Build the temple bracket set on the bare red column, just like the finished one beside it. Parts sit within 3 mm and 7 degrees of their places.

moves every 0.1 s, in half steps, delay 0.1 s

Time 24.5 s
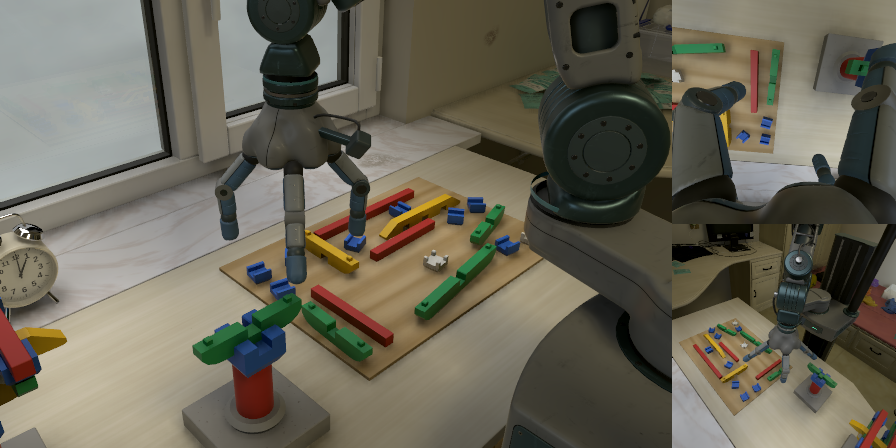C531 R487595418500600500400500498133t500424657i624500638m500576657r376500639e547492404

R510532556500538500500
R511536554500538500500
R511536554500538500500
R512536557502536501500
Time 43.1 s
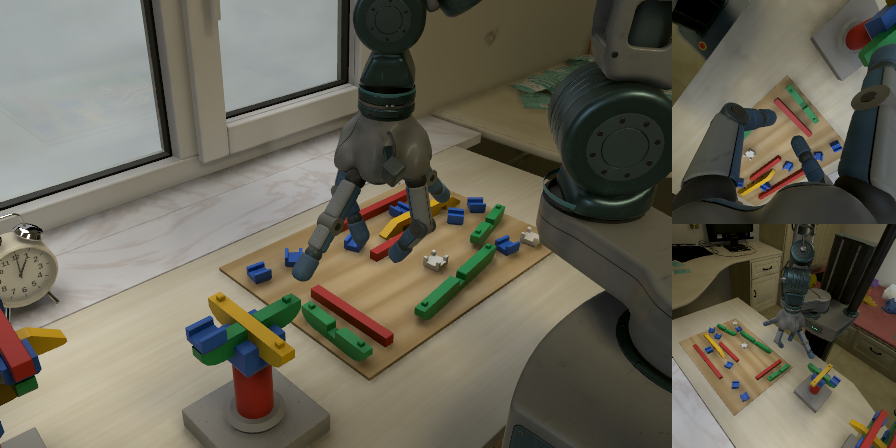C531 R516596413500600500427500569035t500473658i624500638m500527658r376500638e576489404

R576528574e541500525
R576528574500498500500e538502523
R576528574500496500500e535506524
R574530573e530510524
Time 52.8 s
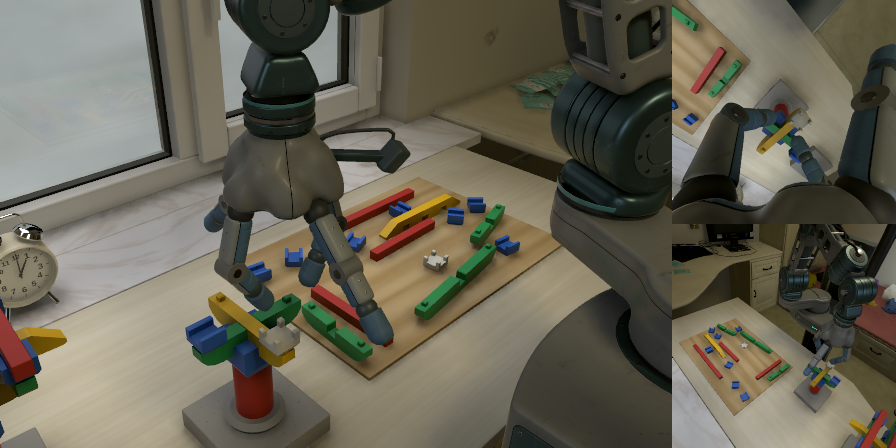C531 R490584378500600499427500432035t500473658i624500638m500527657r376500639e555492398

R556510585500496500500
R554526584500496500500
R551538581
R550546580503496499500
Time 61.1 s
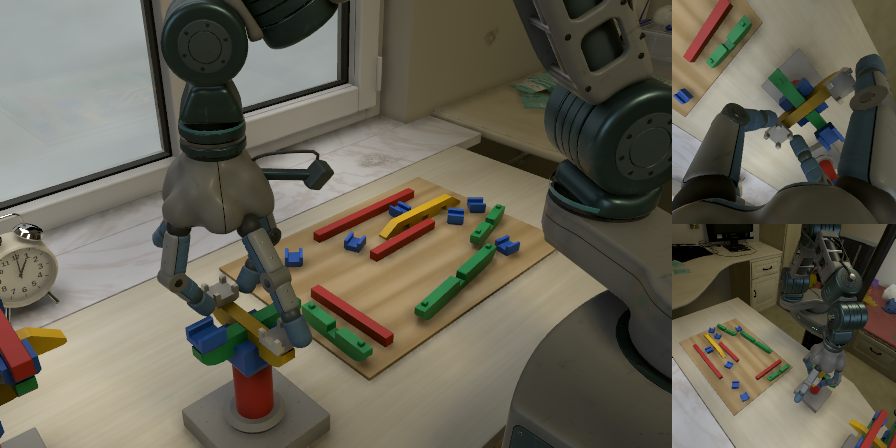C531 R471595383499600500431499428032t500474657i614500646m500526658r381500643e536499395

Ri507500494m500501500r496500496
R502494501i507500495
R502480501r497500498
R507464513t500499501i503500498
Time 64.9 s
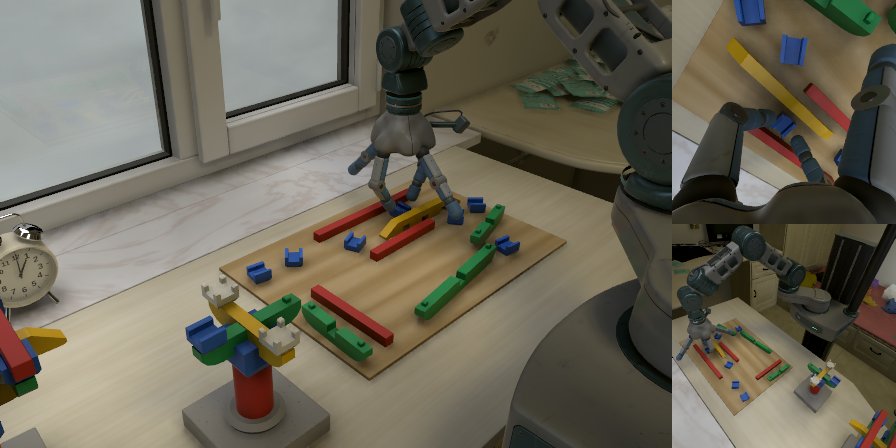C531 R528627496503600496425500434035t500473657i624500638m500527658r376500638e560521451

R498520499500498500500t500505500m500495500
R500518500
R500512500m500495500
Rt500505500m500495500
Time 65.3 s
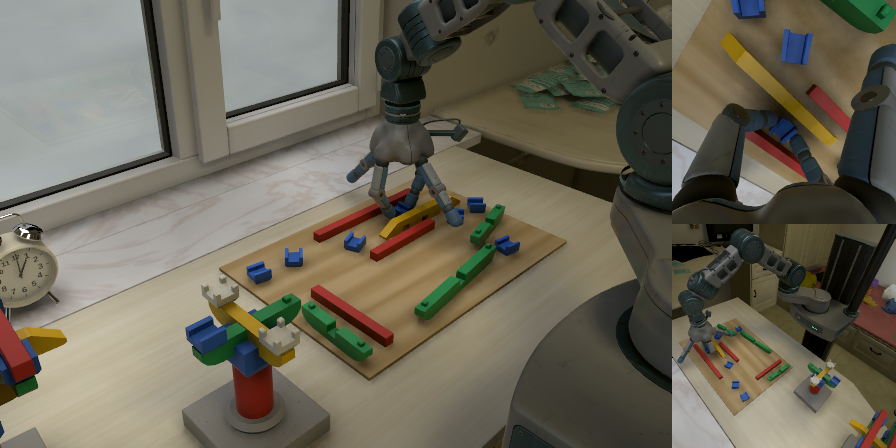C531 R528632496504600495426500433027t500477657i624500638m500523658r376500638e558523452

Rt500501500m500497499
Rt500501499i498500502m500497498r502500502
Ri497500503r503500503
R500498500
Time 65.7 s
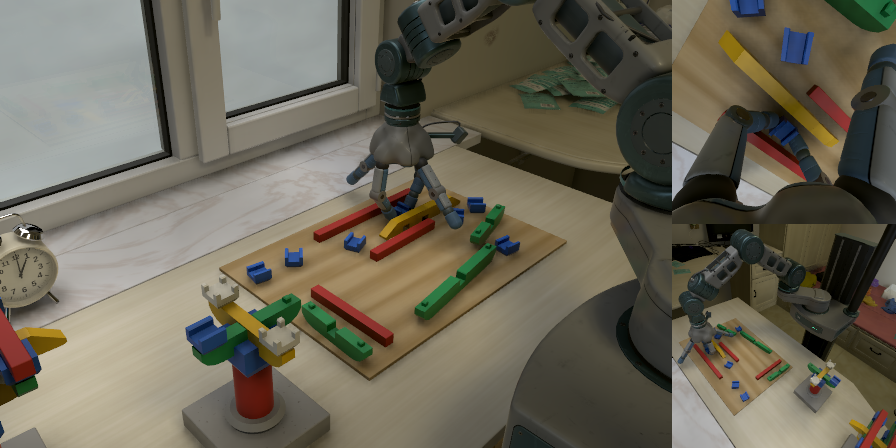C531 R528632496503600496426500433026t500477658i624500639m500522658r376500638e558523452

R500488500t500502499i498500502r503500502
R499474497e510488490
R496454486500506500500i499500501r502500502e513474480
R490438469500514500500i499500501r504500503e513458468
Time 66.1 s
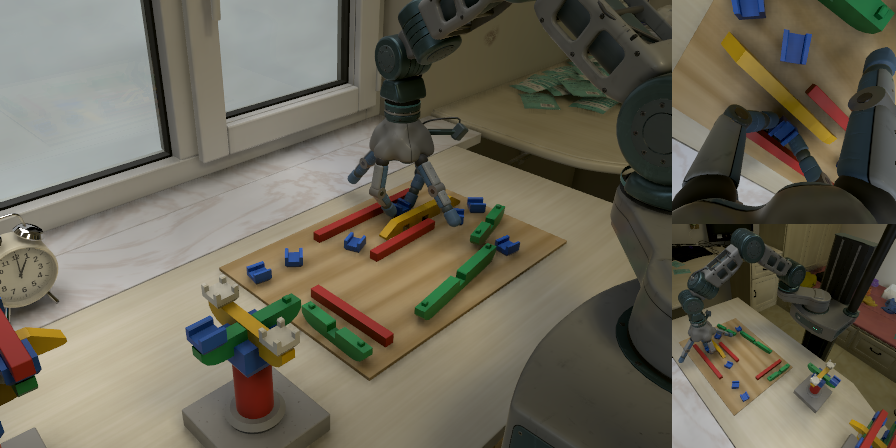C531 R527628496503600496425500433025t500477657i621500641m500522657r380500642e560520450

R480442441500520500500
R470454417500526500500
R465460406498530499500
R465460406498532499500
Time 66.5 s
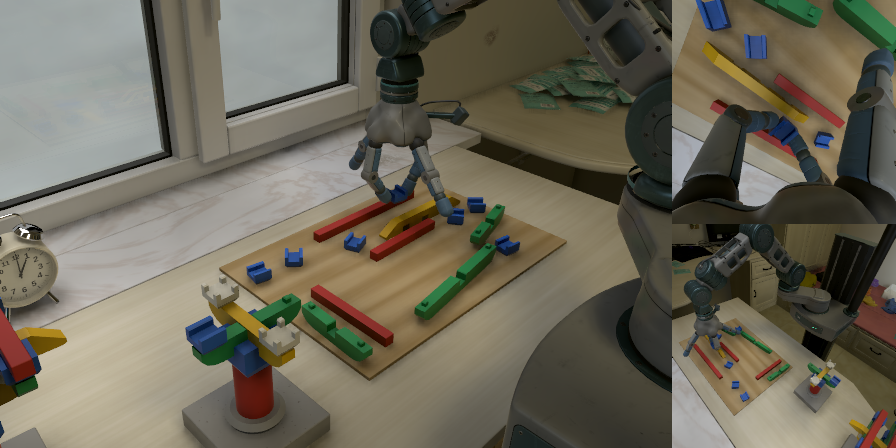C531 R522617482502600496415500447025t500477657i620500642m500522657r384500645e561509439

R467462406498534499500
R467462406498536499500
R468464409497536501500
R469464415497536501500
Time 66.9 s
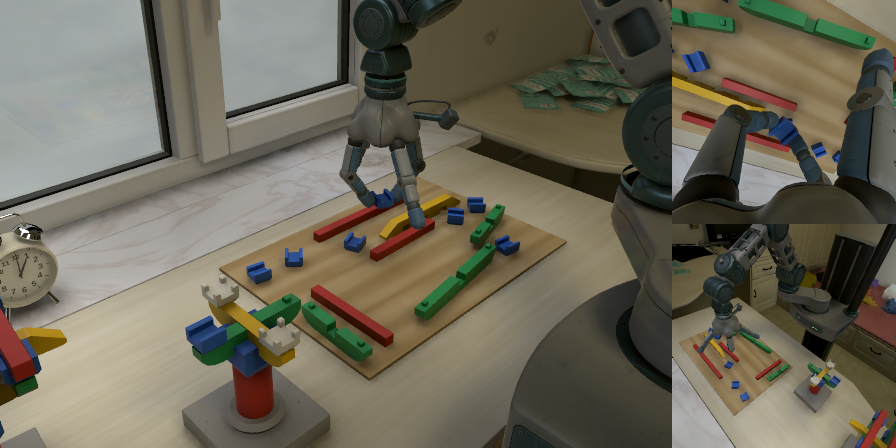C531 R515608462501600496405500470025t500477657i620500642m500522657r384500645e561501428

R471466420498536499500
R472468423498536499500
R472468423497536501500
R473468424497536501500
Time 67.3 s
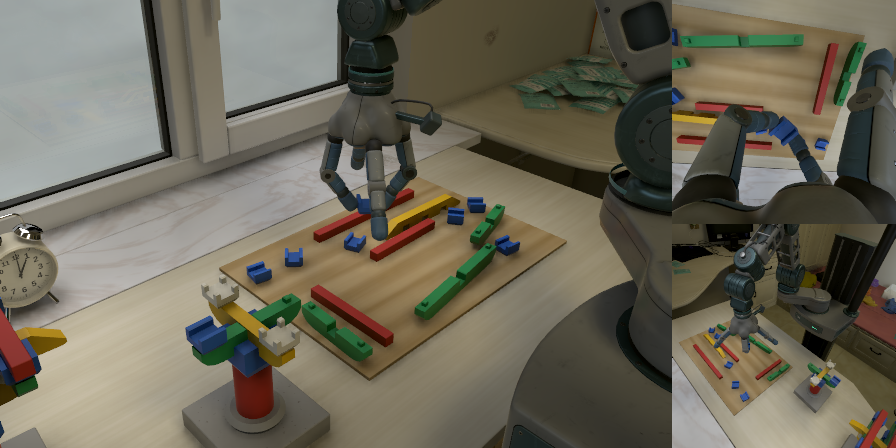C531 R509601445500600495400500497025t500477657i620500642m500522657r384500645e562495419

R474468424498536499500
R473468421498536499500
R471468420498536499500
R472466418498536499500
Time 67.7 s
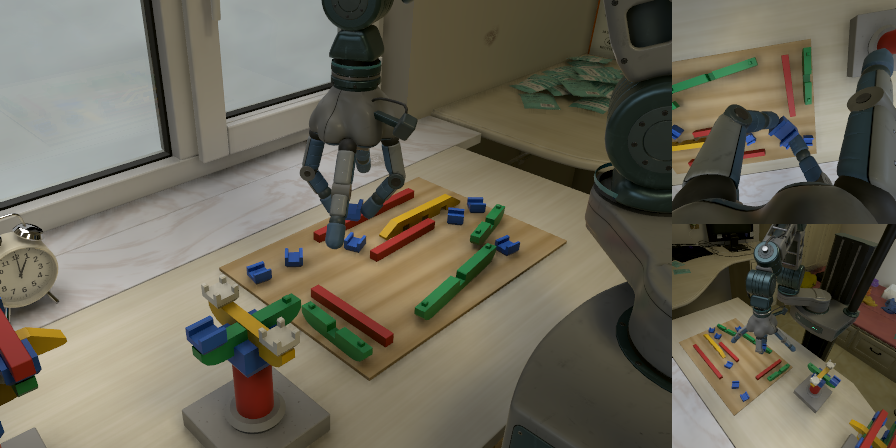C531 R504595430499600495402500521025t500477657i620500642m500522657r384500645e563493413

R469464415499536502500
R470464410499536502500
R467468406498534499500
R464474405498532499500
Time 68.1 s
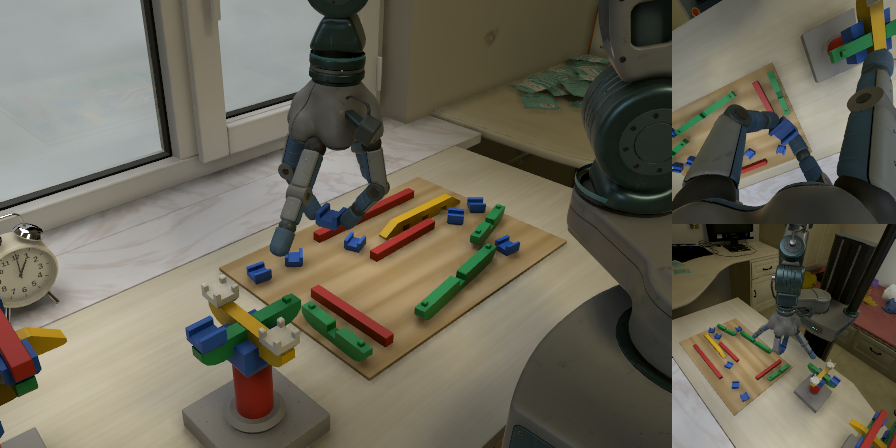C531 R496586410496600496413499549025t500477657i620500642m500522657r384500645e563490405

R465490406500530500500e474504481
R470506410500528500500
R476522427497524501500
R480530445497518501500
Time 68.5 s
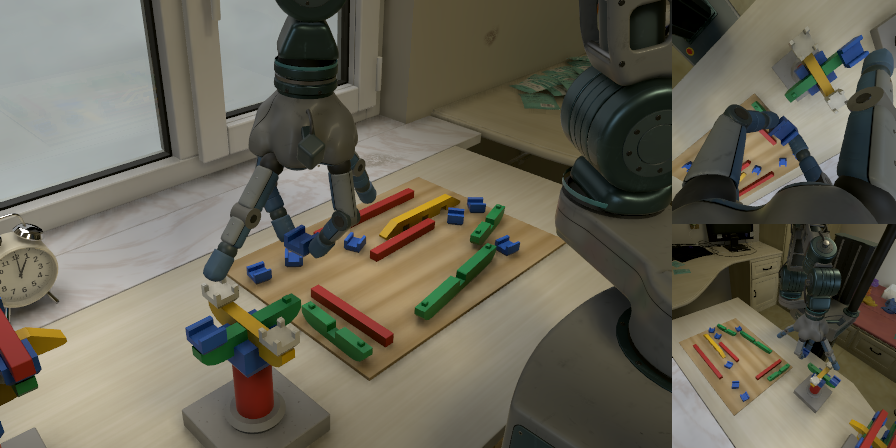C531 R490585392496600497424499565025t500477657i620500642m500522657r384500645e558491402

R490528469498510499500
R495520488499504502500
R498512499499502502500
R500504500
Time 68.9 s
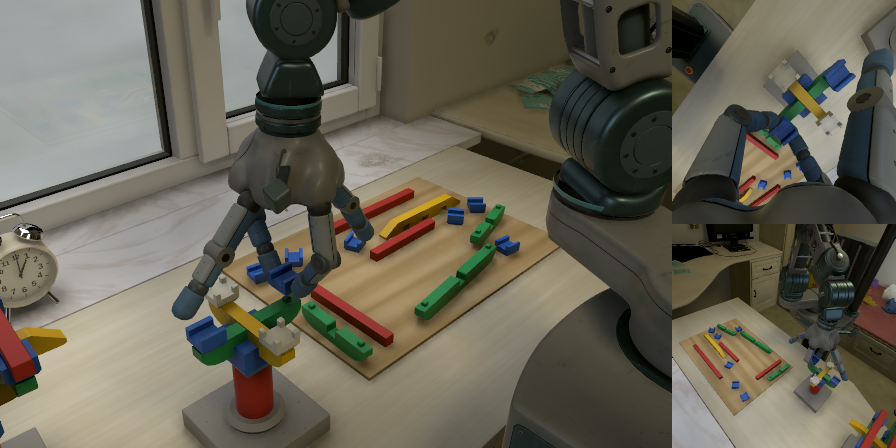C531 R487591384496600496431500572025t500477657i620500642m500522657r384500645e552492399

hold
hold
hold
R501504503
R501510503
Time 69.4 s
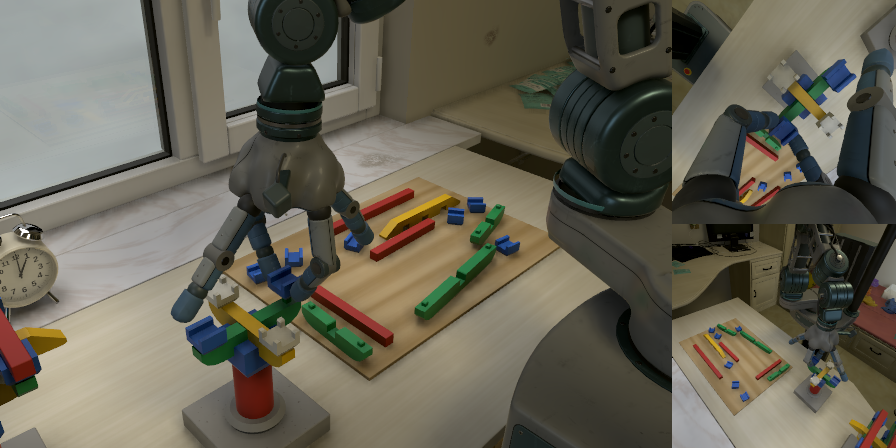C531 R487591384495600496431500572025t500477657i620500642m500522657r384500645e552492399

R501514503
R499514502
R500512500
R500510500
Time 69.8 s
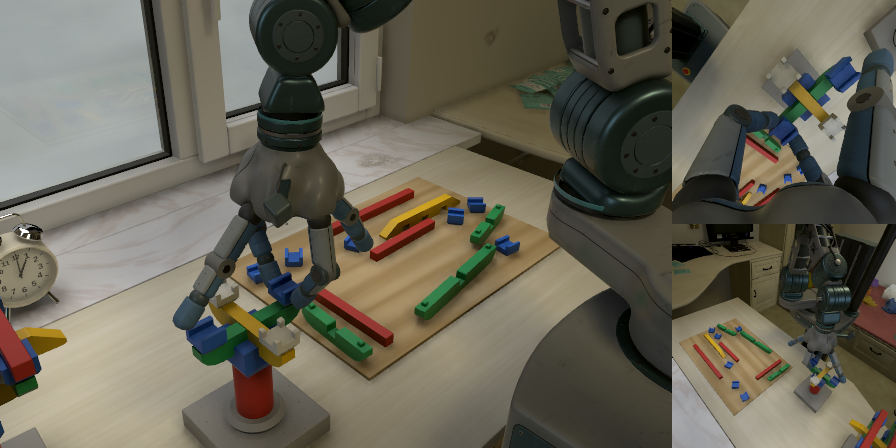C531 R487594385495600496431500572025t500477657i620500642m500522657r384500645e551493399

hold
R500502500
hold
hold
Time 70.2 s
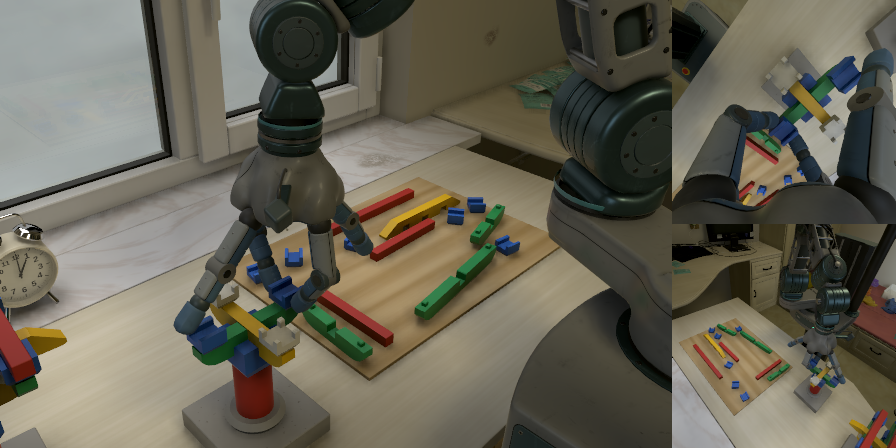C531 R487595385495600496431500572025t500477657i620500642m500522657r384500645e551493399

hold
Rt500501500m500499500
Rt500499500m500500501
Rt500498500m500502500
Rt500496500m500503500
Rt500497500m500503499
Ri501500499m500503500r497500498
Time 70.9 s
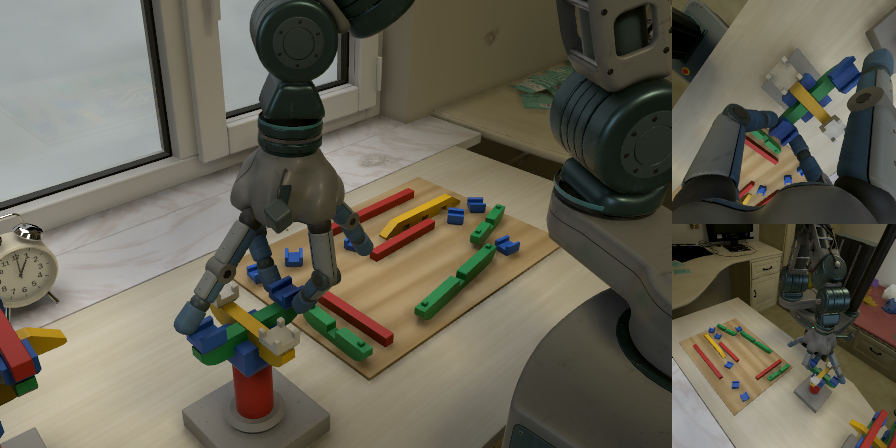C531 R487595385495600496431500572030t500474657i620500642m500524658r384500645e551493399

Ri503500497r495500496
Rm500502500r494500495
R500492500i503500497r495500496
R500480500i502500498r496500497
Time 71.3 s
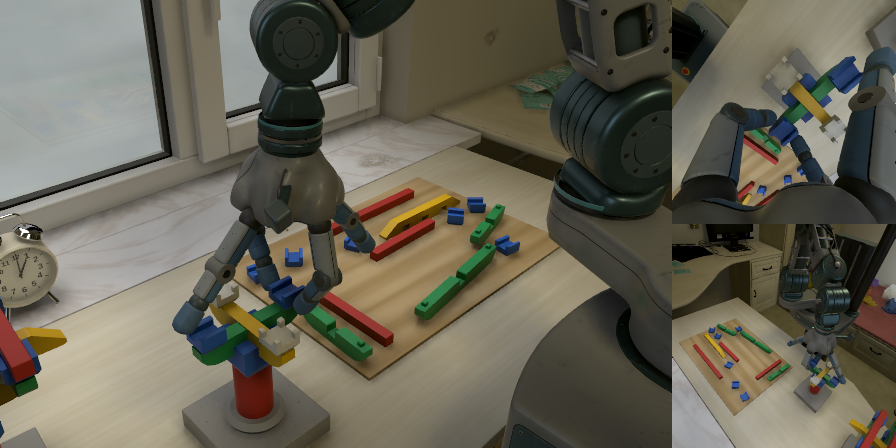C531 R487595385495600496431500572034t500473657i622500640m500526657r380500642e551493399

R508464507t500504500i502500498m500495500
R519446520501500498500m500495500r499500499
R536446538501498498500t500504500
R558462557504496497500i499500501m500497499
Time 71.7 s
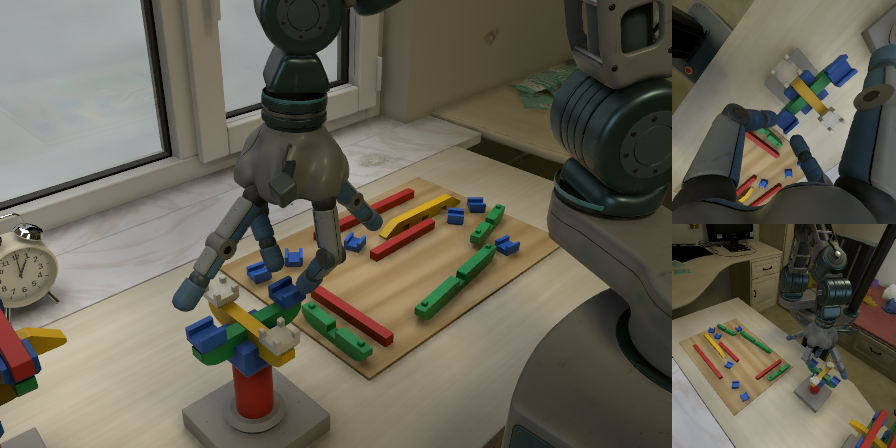C531 R489586387496600496431499572027t500477657i624500638m500523657r376500638e559490401

R572488569505496496500i496500504m500497499r502500502
R574510573506496494500i499500501r501500500
R571530571507496492500t500501499i498500502r502500502
R568544567507494492500r502500502
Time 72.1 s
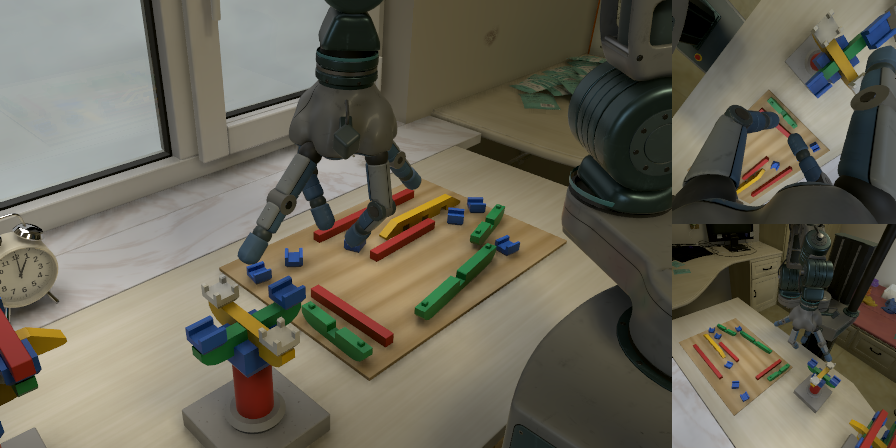C531 R504585402498600499428499570023t500478657i622500640m500520657r377500639e572489404

R564554562507494492500t500501500i501500499r499500499
R562560562508494493500i500500499m500499500r501500500
R560564561508494493500i499500500r501500501
R559566558507494495500i497500502r503500503
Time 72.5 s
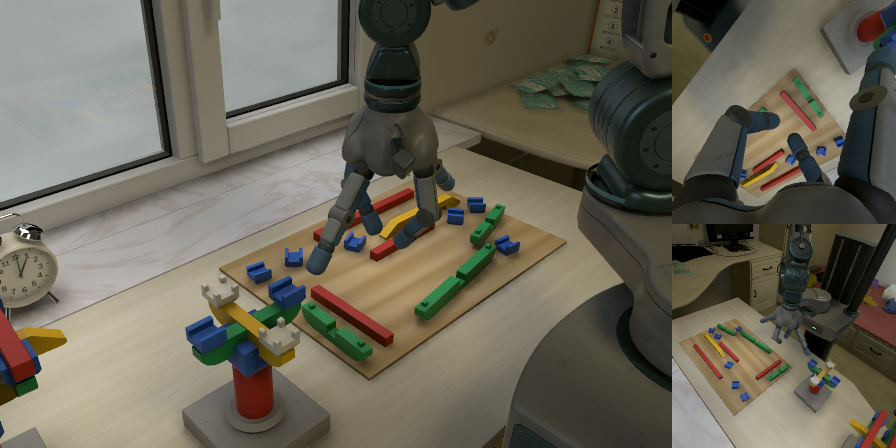C531 R517595414503600504426500567022t500479657i622500640m500520656r378500640e574489406

R559566558506496494500t500499501i503500498m500501501r498500498
R559566558505496496500t500500501i503500498m500502501r497500497e494514519
R558564557506496497500i503500497e497522521
R558562557i501500499e494520524
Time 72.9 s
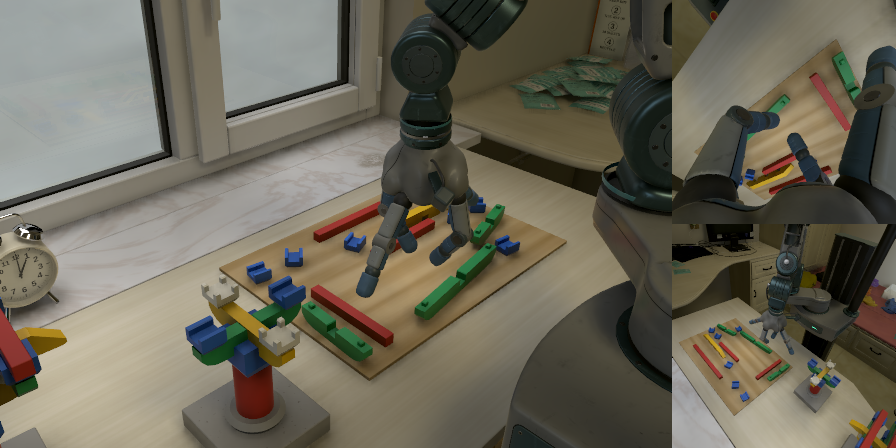C531 R530609427507599508423501564022t500479658i623500639m500520657r378500640e572491409

R550556550503498499500e493520526
R539548542503498499500e494524524
R530536528
R516526513
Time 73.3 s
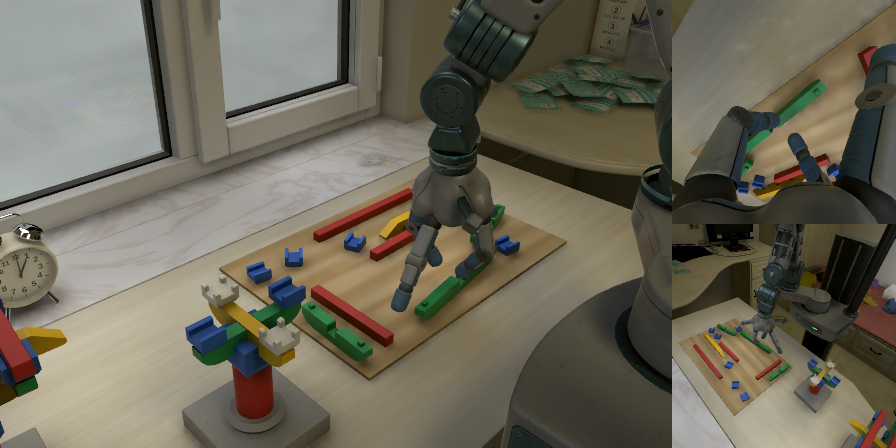C531 R541622438508599510422500562023t500479658i624500638m500521657r376500638e571496414

R504516505501500498500
hold
R500500500
hold
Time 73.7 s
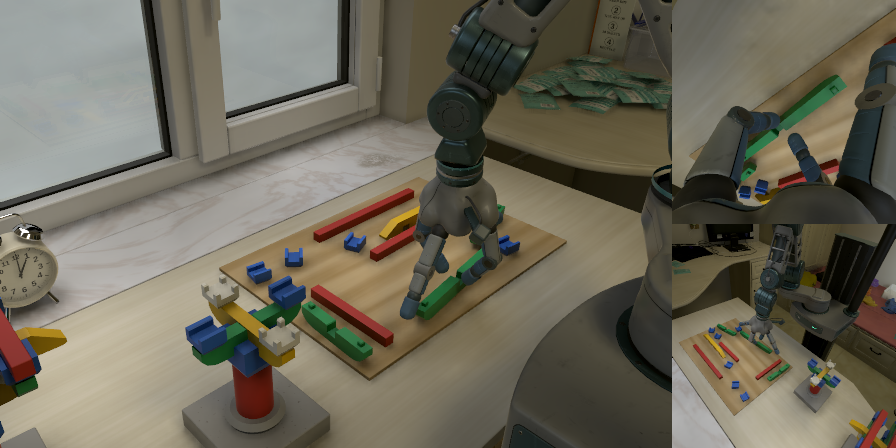C531 R543625439509599511422500562023t500479658i624500638m500521657r376500638e569498416

hold
hold
R499504502
R500512504
R500518504
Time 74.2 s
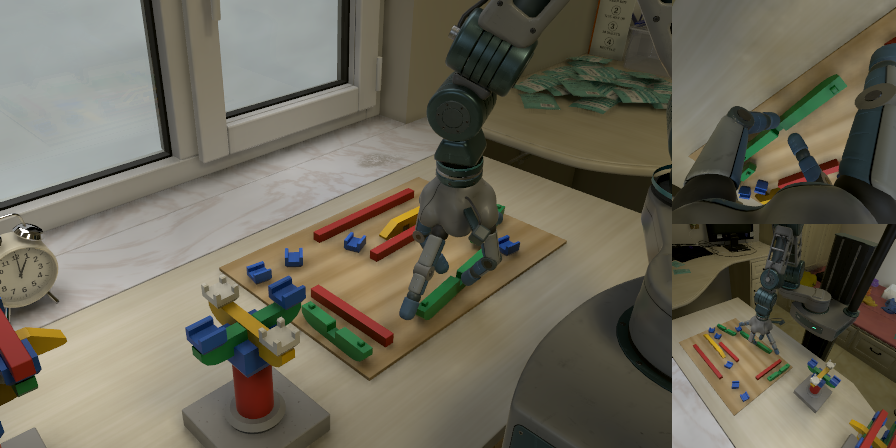C531 R543626440509599511422500562023t500479658i624500638m500521657r376500638e568498416

R499522502
R500518500
R500512500
hold
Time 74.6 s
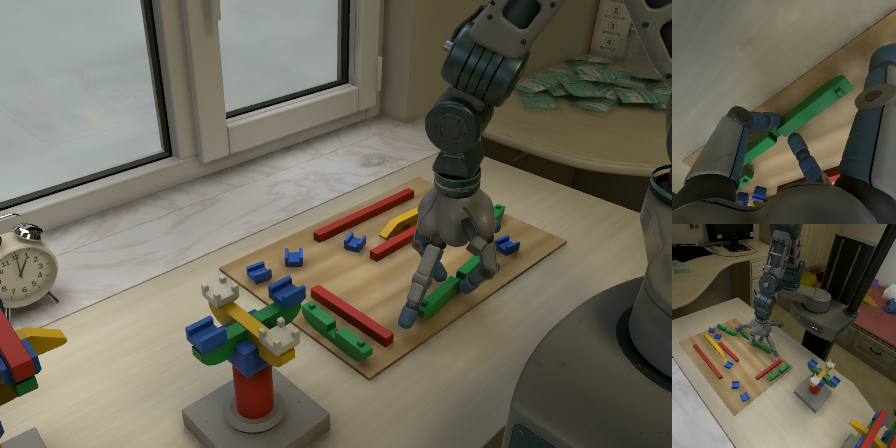C531 R543630440509599511422500562023t500479658i624500638m500521657r376500638e565501418

hold
Rt500506499m500495500
R500500500
Rt500505500m500495500
Rt500504500m500495500
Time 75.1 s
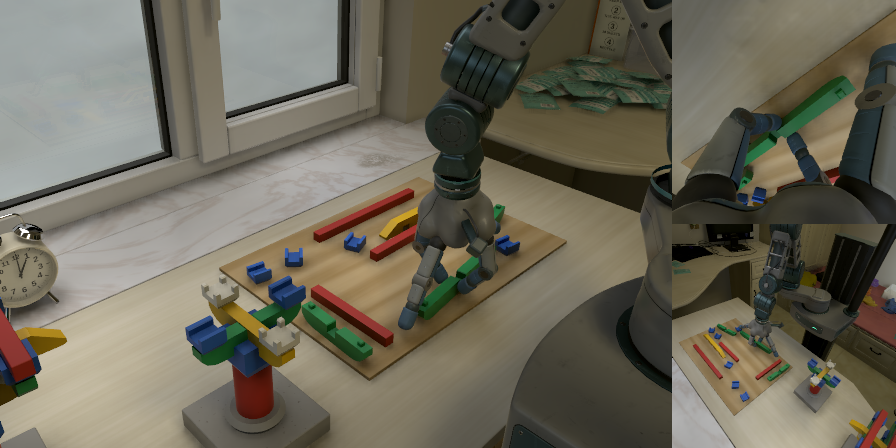C531 R543630440509599511422500562015t500484657i624500638m500517657r376500638e565501418

Rt500501499i499500501m500497498
Rt500502498i495500505m500496497r503500503
Rt500504498i493500506m500493497r504500504
Rm500494498r505500504
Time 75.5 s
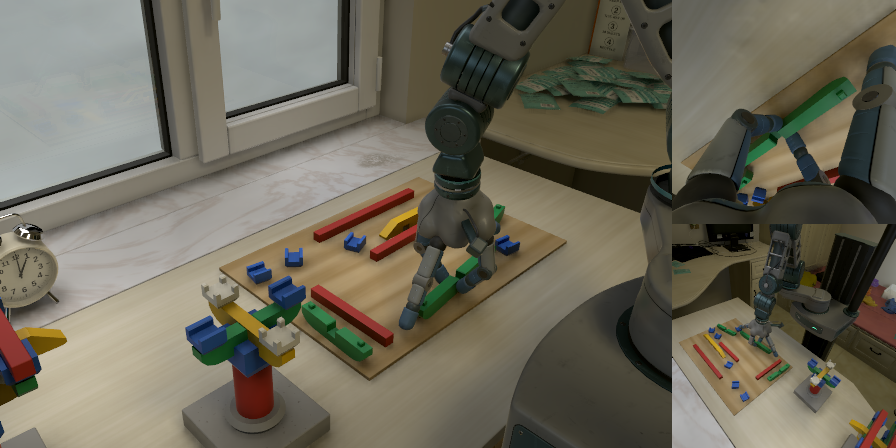C531 R543631440509599511422500562013t500485657i620500641m500516657r378500640e565501418

Ri496500503r504500503
Ri496500503r503500503
Ri495500503r506500504
R500498500
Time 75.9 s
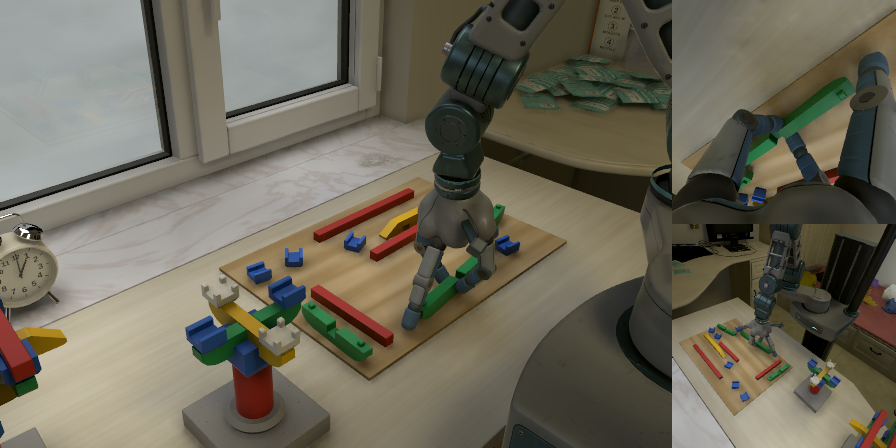C531 R543630440509599511422500562012t500485657i615500646m500516658r383500644e565501418

R500488500
R500472500i499500501r503500502
R500446500
R498424499
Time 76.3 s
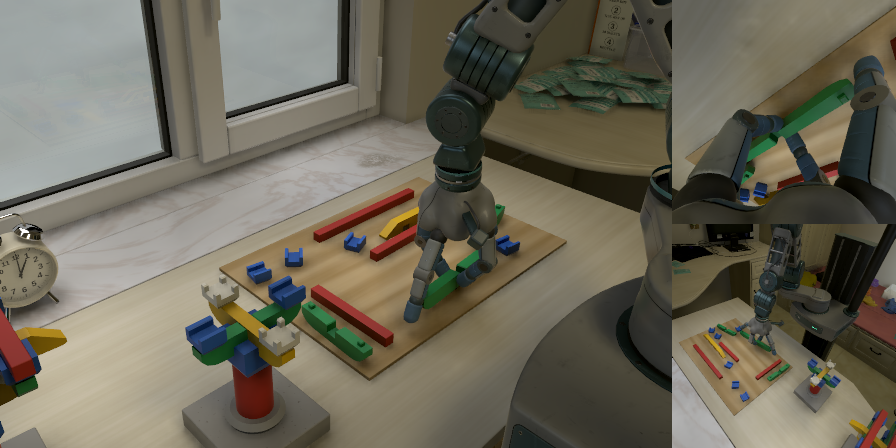C531 R543626440509599511422500562012t500485657i612500647m500516658r388500647e567499417

R496408495
R487404486
R466416466
R447430448501502498500
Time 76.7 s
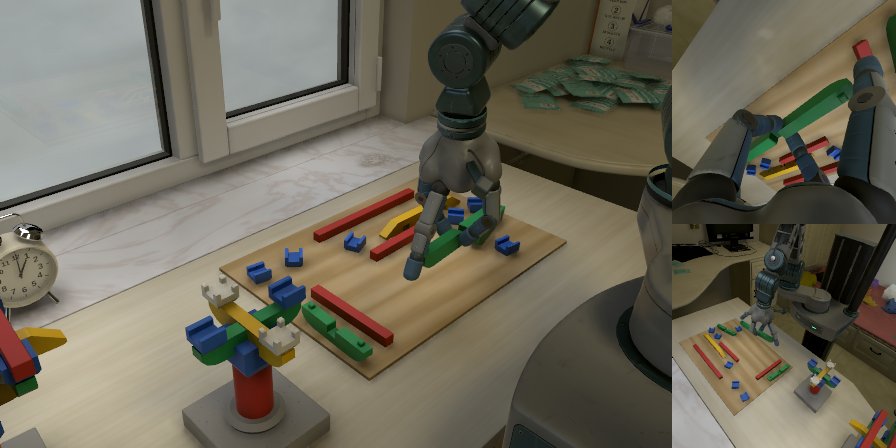C531 R539605437508599511422500562012t500485657i612500647m500516658r389500648e582491409

R436438438
R435440435501502498500
R437440436501504498500
R436440437501504498500
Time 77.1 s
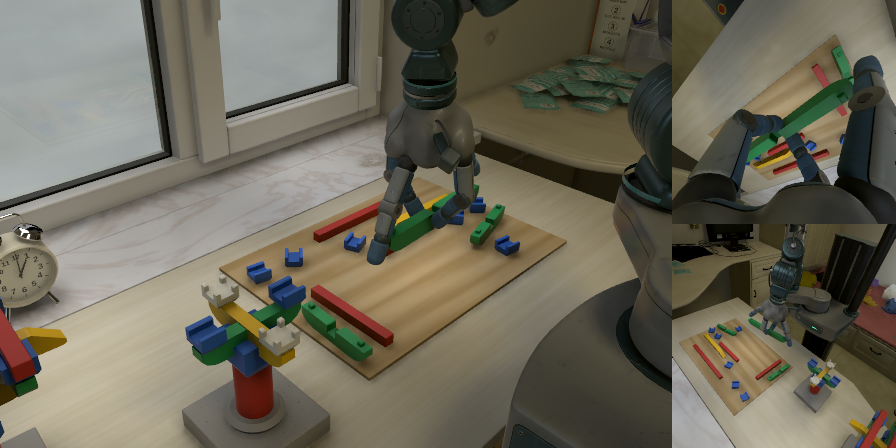C531 R527593425509599512423500563012t500485657i612500647m500516658r389500648e581490406

R436440437501504498500
R437442436502504496500
R435446435502506496500
R432452433502506496500
